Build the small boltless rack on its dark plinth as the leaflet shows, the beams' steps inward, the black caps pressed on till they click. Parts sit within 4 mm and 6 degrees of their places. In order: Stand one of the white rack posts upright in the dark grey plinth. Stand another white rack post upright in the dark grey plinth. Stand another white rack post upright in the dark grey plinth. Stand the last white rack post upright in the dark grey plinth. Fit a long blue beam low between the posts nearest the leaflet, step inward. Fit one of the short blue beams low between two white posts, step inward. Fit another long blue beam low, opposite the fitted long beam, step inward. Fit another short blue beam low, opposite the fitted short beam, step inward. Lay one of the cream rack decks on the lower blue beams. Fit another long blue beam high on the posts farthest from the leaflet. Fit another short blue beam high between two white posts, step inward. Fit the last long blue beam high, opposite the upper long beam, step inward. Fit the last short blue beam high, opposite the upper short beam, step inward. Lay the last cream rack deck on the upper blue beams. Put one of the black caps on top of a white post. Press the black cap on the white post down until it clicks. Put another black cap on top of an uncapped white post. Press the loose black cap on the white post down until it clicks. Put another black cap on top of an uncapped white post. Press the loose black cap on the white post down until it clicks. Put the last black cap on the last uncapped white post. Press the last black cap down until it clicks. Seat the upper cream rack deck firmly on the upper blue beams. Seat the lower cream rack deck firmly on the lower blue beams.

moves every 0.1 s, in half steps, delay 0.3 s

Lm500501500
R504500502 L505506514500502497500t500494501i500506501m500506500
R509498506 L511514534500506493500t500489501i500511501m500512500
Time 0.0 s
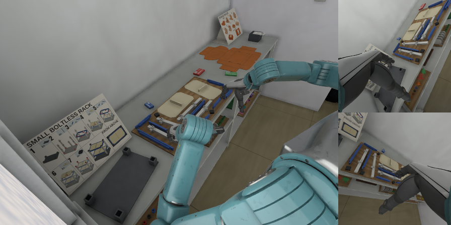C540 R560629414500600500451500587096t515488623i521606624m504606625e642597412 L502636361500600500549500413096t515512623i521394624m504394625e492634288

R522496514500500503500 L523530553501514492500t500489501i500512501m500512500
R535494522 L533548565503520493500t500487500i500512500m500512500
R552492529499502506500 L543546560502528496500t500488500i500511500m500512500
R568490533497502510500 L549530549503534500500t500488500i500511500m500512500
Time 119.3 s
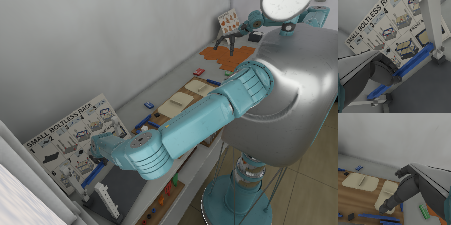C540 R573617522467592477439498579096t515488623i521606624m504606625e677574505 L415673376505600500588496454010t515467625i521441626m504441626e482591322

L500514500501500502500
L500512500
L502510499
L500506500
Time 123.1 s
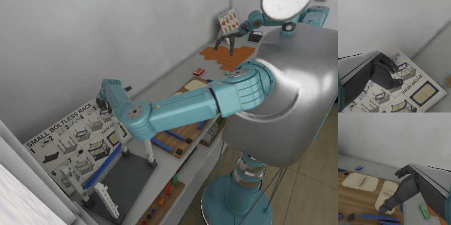C540 R573617522467592477439498579096t515488623i521606624m504606625e677574505 L415646442490599504576510435029t515475624i521431626m504431626e473596360

L565552567497498492500
L567566553497498495500
L567576539498498497500
L566584527499498496500
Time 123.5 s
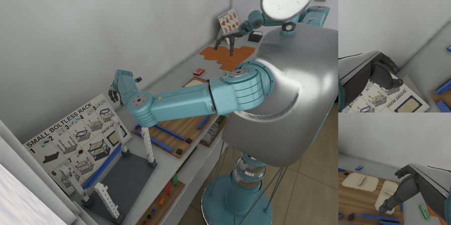C540 R573617522467592477439498579096t515488623i521606624m504606625e677574505 L427653459495600502576505436029t515475624i521431626m504431626e476599375

L562588518499498496500
L557588511500496497500e524538517
L543584509500496497500
L529574509499498498500
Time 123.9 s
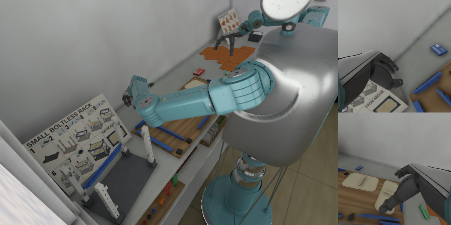C540 R573617522467592477439498579096t515488623i521606624m504606625e677574505 L441669465498600500578502437029t515475624i521431626m504431626e481608380

L519558509499500498500
L512540506499500498500
L505522504
L501510502
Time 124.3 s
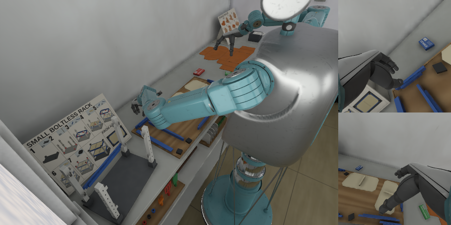C540 R573617522467592477439498579096t515488623i521606624m504606625e677574505 L448685467499600500579501438029t515475624i521431626m504431626e486614385

L500504500
hold
hold
hold
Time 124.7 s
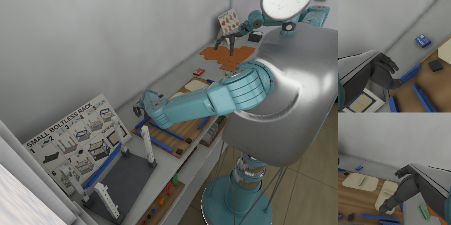C540 R573617522467592477439498579096t515488623i521606624m504606625e677574505 L449688468500600500579500438029t515475624i521431626m504431626e488615387

L500516500500498500500
L500534500502498499500
L502544499
L500540500
L499532498
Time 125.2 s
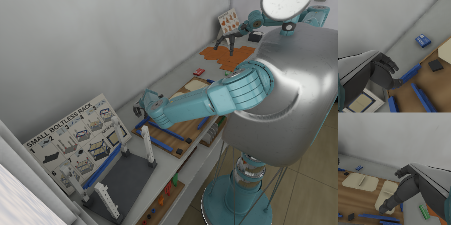C540 R573617521467592477439498579096t515488623i521606624m504606625e677574505 L449690468500600500579500439029t515475624i521431626m504431626e489616388

L500522500
L500512500
L500506500
hold
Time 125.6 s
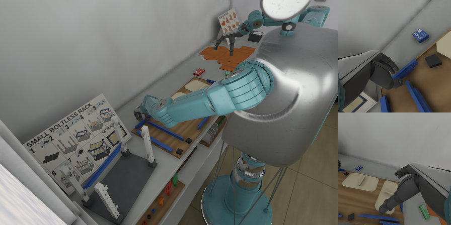C540 R573617522467592477439498579096t515488623i521606624m504606625e677574505 L449698467500600500579500439029t515475624i521431626m504431626e493619391

hold
hold
Lt500491500i500510500m500510500
hold
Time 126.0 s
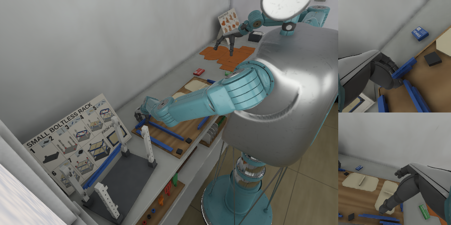C540 R573617522467592477439498579096t515488623i521606624m504606625e677574505 L449699467500600500579500439029t515475624i521431626m504431626e494619392

Li500509499
Lm501511497
Lt500498500i499506498m501513496
Lt500497500
Lt501495499
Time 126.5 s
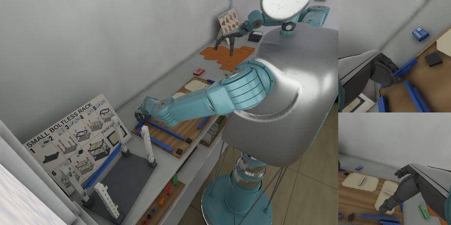C540 R573617522467592477439498579096t515488623i521606624m504606625e677574505 L448699468500600501579500439014t515467625i521440626m504437627e493619392

Lt501493498
L504502499t501491497i500504499
Lt502489497
Lt502488496
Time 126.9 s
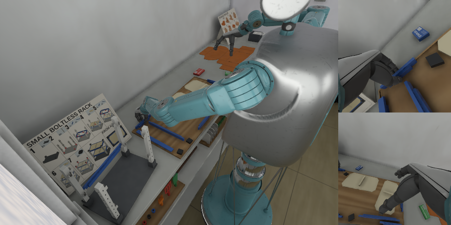C540 R573617522467592477439498579096t515488623i521606624m504606625e677574505 L448699468500600500579500439012t515468625i521441625m504440627e493619392

Lt502487496
hold
L502490499
L502466499
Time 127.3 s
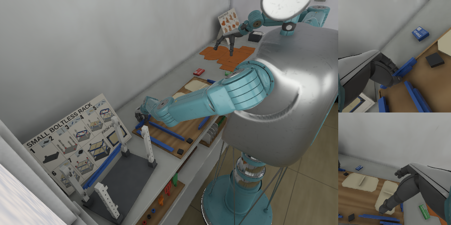C540 R573617521467592477439498579096t515488623i521606624m504606625e677574505 L448699467500600500579500439011t515466624i521441626m504440627e494619392

L500440497499504498500
L499426491499512498500e455470454
L502420482499520496500e450462443
L504410470500528493500e449454431
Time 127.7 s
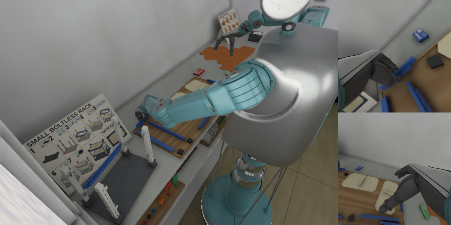C540 R573617522467592477439498579096t515488623i521606624m504606625e677574505 L449693467500600500579500438010t517466624i521440626m504442626e490617388

L504404458499534491500
L506406447499538491500
L509414437501540492500
L512422428501538492500
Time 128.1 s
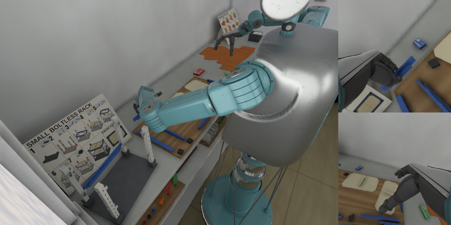C540 R573617522467592477439498579096t515488623i521606624m504606625e677574505 L450675461504600499566497425010t517466624i521440626m504442626e479608374

L512432420501538492500
L512444416501540492500
L510456414503540493500
L509466413504538495500
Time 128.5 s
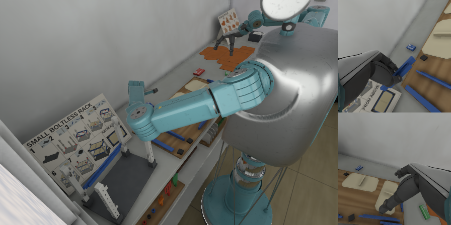C540 R573617522467592477439498579096t515488623i521606624m504606625e677574505 L452658447508600498543495410010t517466624i521440626m504442626e474599356

L509476413504538495500
L506488415503540498500
L502500420503540498500
L498512428504538499500
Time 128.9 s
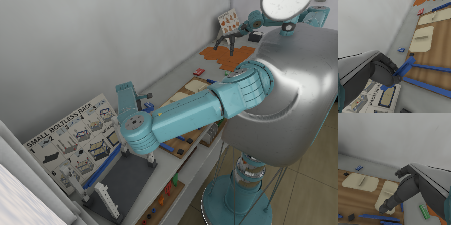C540 R573617522467592477439498579096t515488623i521606624m504606625e677574505 L455651429511599498516496401010t517466624i521440626m504442626e475593339

L495524437506538501500
L492532447506538501500
L487540458505538504500
L486546470506538508500
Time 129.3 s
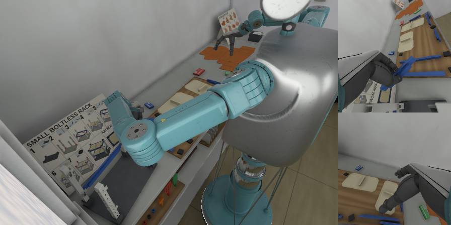C540 R573617522467592477439498579096t515488623i521606624m504606625e677574505 L455653413510599498488499401010t517466624i521440626m504442626e478592330

L487552478505534511500
L489552481504526512500e500514510
L491546484502516513500
L494538492501508509500
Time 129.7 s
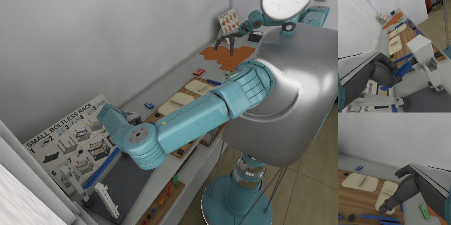C540 R573617522467592477439498579096t515488623i521606624m504606625e677574505 L452662406506600500462502408010t517466624i521440626m504442626e479596331

L498528497501502504500
L500516500
L500508500
hold
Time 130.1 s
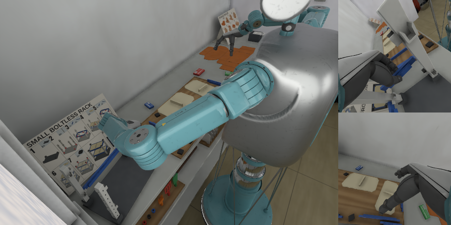C540 R573617522467592477439498579096t515488623i521606624m504606625e677574505 L451670404499600501455501411010t517466624i521440626m504442626e479598332

hold
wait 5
L499500498502506499500
L499498498502510496500
L498498501501512494500
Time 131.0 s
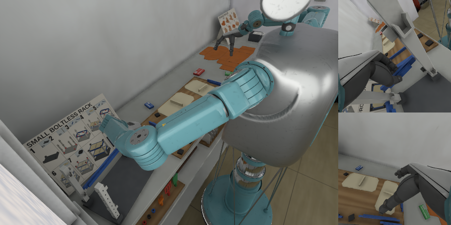C540 R573617522467592477439498579096t515488623i521606624m504606625e677574505 L451671404499600501455501411010t517466624i521440626m504442626e479598332

L498498501501512494500
L497498500501512494500
L499498498502510496500
L500498500500506497500
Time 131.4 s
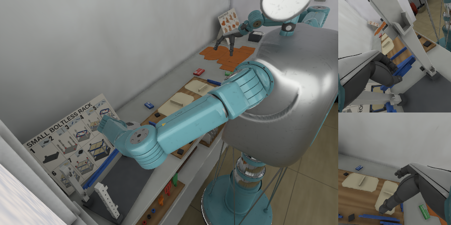C540 R573617522467592477439498579096t515488623i521606624m504606625e677574505 L451671404502600502449503414010t517466624i521440626m504442626e479600335

L500498500500504497500
hold
hold
hold
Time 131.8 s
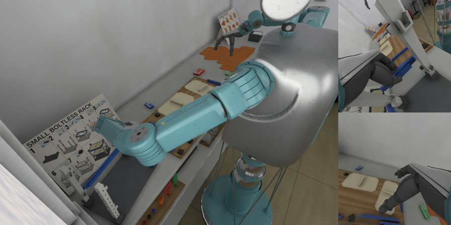C540 R573617522467592477439498579096t515488623i521606624m504606625e677574505 L451671404505600503444505417010t517466624i521440626m504442626e478601338

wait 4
L494502499500504503500
L492504496500510503500
L491506491501514504500
L492506486503516505500
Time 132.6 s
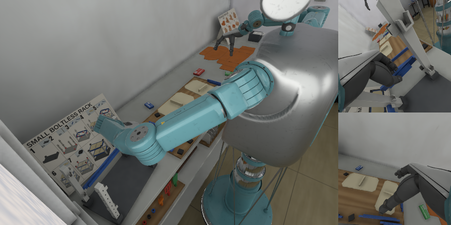C540 R573617522467592477439498579096t515488623i521606624m504606625e677574505 L450671404505600503444505418010t517466624i521440626m504442626e478601338

L498504487502514503500
L504502488501508502500
L503502490500498500500
L499502491499492498500
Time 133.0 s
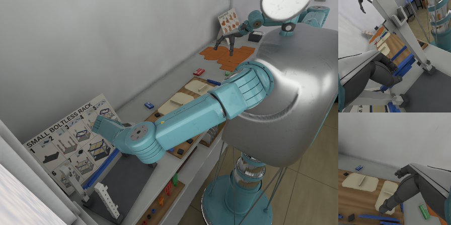C540 R573617522467592477439498579096t515488623i521606624m504606625e677574505 L449672402503600504435505424010t517466624i521440626m504442626e478601340

L494502492498488497500
L494504492498486497500
L495504493498488497500
L497502495498492497500
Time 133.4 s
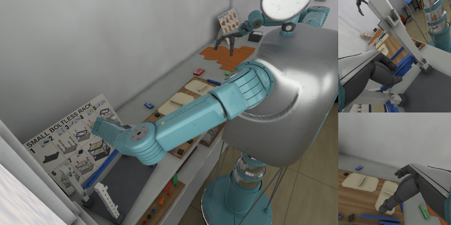C540 R573617522467592477439498579096t515488623i521606624m504606625e677574505 L449672400503600504437505423010t517466624i521440626m504442626e478601338

L495500496499494498500
hold
hold
hold
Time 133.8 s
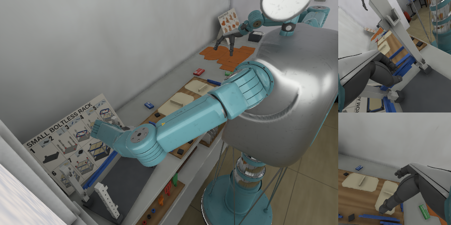C540 R573617522467592477439498579096t515488623i521606624m504606625e677574505 L448673399505600502443505418010t517466624i521440626m504442626e478601337

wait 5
L500504500
L500508500500498500500
L500512500
L500512500
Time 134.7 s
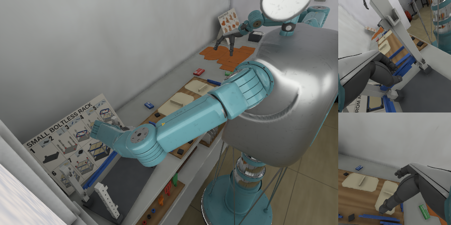C540 R573617522467592477439498579096t515488623i521606624m504606625e677574505 L448673398505600502444505418010t517466624i521440626m504442626e479601337

L502514499
L502514499
L500514500502500499500
L500510500
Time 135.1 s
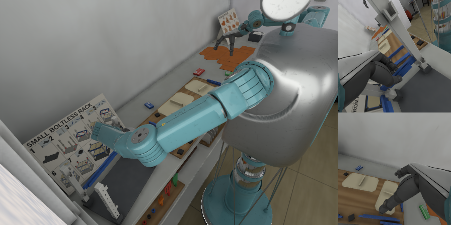C540 R573617522467592477439498579096t515488623i521606624m504606625e677574505 L448676398505600502444505417010t517466624i521440626m504442626e479602338

L500506500
hold
hold
hold
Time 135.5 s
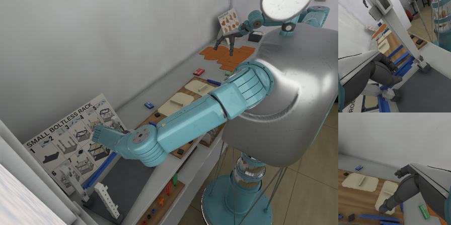C540 R573617522467592477439498579096t515488623i521606624m504606625e677574505 L448678398506600503444506417010t517466624i521440626m504442626e479604339

hold
Lt498510499i500492500m500489500
Lt497516499i500488500m500488499
Lt496519498i499489499m501488498
L500502500t498508500i500494500m500493500
Lt500497501i500501500m500499500
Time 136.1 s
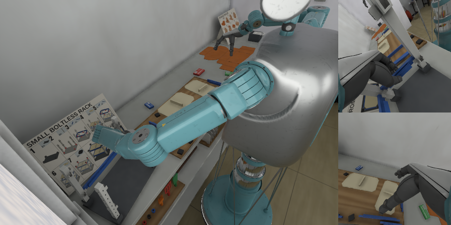C540 R573617522467592477439498579096t515488623i521606624m504606625e677574505 L448678398506600503444506417021t516472623i521435626m504436626e479604339

Lt501491502i501504500m499502501
hold
Lt501495500m500502500
hold
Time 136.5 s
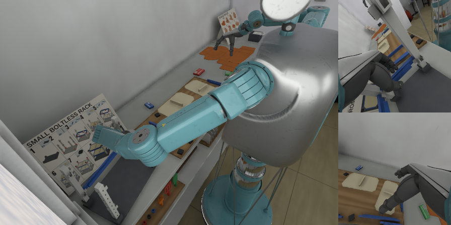C540 R573617522467592477439498579096t515488623i521606624m504606625e677574505 L448678398506600503444506417032t514477624i521431626m504430625e479604339

hold
L501500502
L502500506
L503500508
L503498508
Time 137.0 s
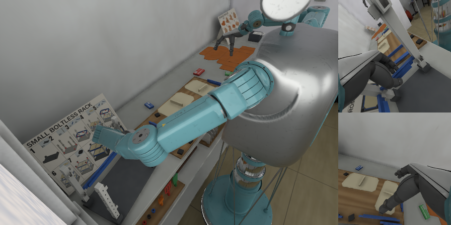C540 R573617522467592477439498579096t515488623i521606624m504606625e677574505 L448678398506600503444506417025t515472624i521433625m504432625e479604339

hold
L500500500
L498500497t500499501
L497500492
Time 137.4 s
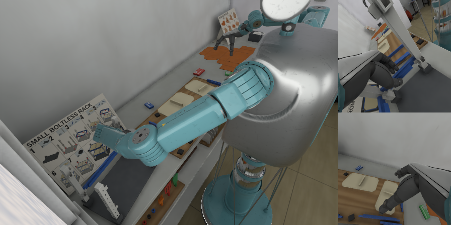C540 R573617522467592477439498579096t515488623i521606624m504606625e677574505 L448678400506600503444506417025t515473624i521433625m504432625e479604339

L497500492t500499500
hold
L499500498
L499500498t500501500
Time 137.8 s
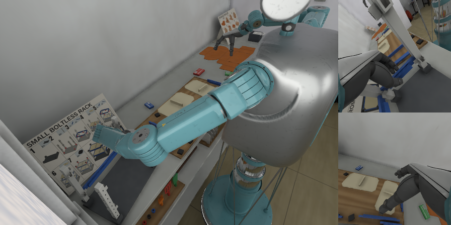C540 R573617522467592477439498579096t515488623i521606624m504606625e677574505 L448678399506600503444506417025t515472625i521433625m504432625e479604339

hold
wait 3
Le507512500
Le512524499
Le516530501
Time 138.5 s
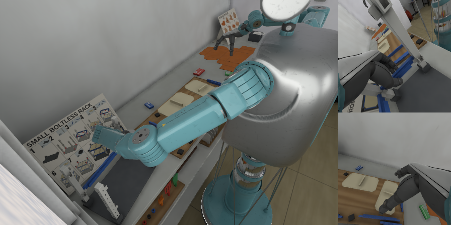C540 R573617522467592477439498579096t515488623i521606624m504606625e677574505 L448678398506600503444506417025t515472624i521433625m504432625e479604339

Le515532504
Le516532506
Le517534507
Le517532510
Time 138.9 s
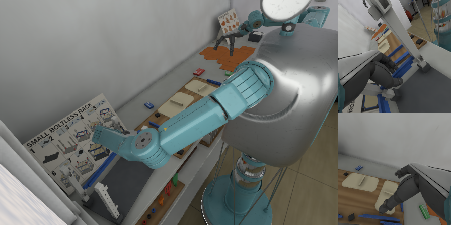C540 R573617522467592477439498579096t515488623i521606624m504606625e677574505 L448678398506600503444506417025t515472624i521433625m504432625e482610339

Le519532513
Le519534516
Le519534521
Le519532523
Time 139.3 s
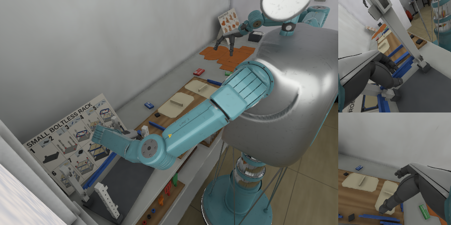C540 R573617522467592477439498579096t515488623i521606624m504606625e677574505 L448678398506600503444506417025t515472624i521433625m504432625e485616341

Le520530528
Le517526527
hold
hold
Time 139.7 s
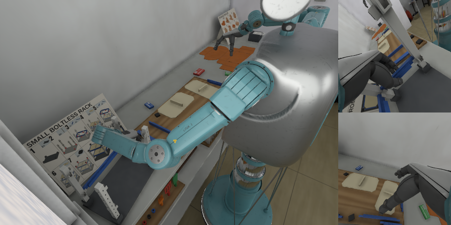C540 R573617522467592477439498579096t515488623i521606624m504606625e677574505 L448678398506600503444506417025t515472625i521433625m504432625e489623346

hold
L501472504501502502500t500503500i500498500m500499500
L504448512500504503500
L515440536499508506500
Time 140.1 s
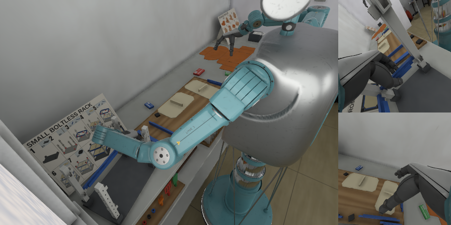C540 R573617522467592477439498579096t515488623i521606624m504606625e677574505 L448678398506600503444506417025t515472625i521433625m504432625e491625348

L532450563499512508500
L544458584499514508500
L550464592497512507500
L555470596496508505500
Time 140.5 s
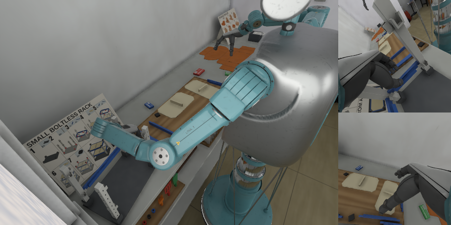C540 R573617521467592477439498579096t515488623i521606624m504606625e677574505 L450668403503600503441504419029t515475625i521431625m504431625e490625348

L558476596497508507500
L560484595499506506500
L560494592501504504500
L563516585
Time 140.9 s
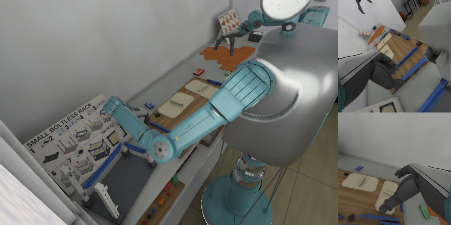C540 R573617522467592477439498579096t515488623i521606624m504606625e677574505 L460661422497600500435498424029t515475625i521431625m504431625e491627359

L565540574501500502500e535528546
L555570550503496500500
L544588528503492498500
L530590511503490493500
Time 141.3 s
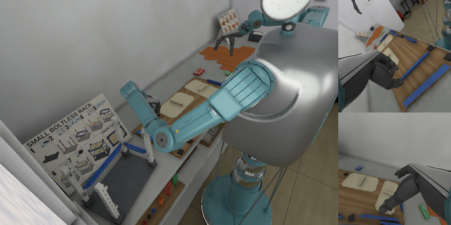C540 R573617522467592477439498579096t515488623i521606624m504606625e677574505 L475664443494600500433496426029t515475625i521431625m504431625e495630370

L521582505500490493500
L513562505499492496500
L508542504500494497500
L504524502500496497500
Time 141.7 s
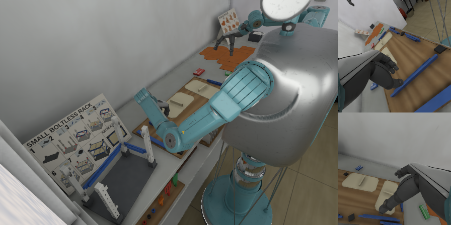C540 R573617521467592477439498579096t515488623i521606624m504606625e677574505 L482679447497600501437499422029t515475625i521431625m504431625e503636371

L502512499
hold
hold
hold
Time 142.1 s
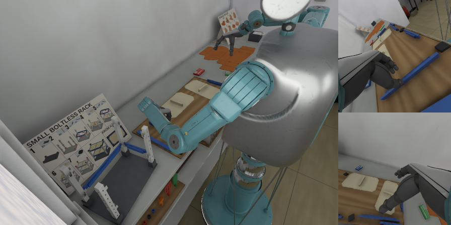C540 R573617522467592477439498579096t515488623i521606624m504606625e677574505 L483688447500600500440500420029t515475625i521431625m504431625e505637371

L500518500
L500536500
L502544499
L500542500500498500500
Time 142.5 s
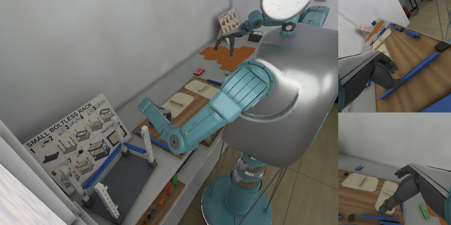C540 R573617522467592477439498579096t515488623i521606624m504606625e677574505 L483689447499600500440500420029t515475625i521431625m504431625e505637371

L500534500
L500524500
L500512500
L500506500
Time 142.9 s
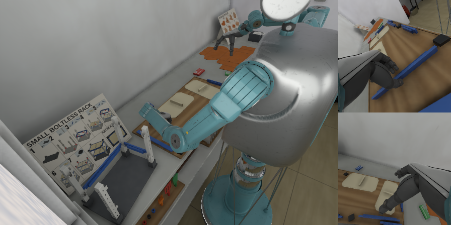C540 R573617522467592477439498579096t515488623i521606624m504606625e677574505 L483698447500600500441500419029t515475625i521431625m504431625e506638373

hold
hold
hold
Lt500491500i500511500m500510500
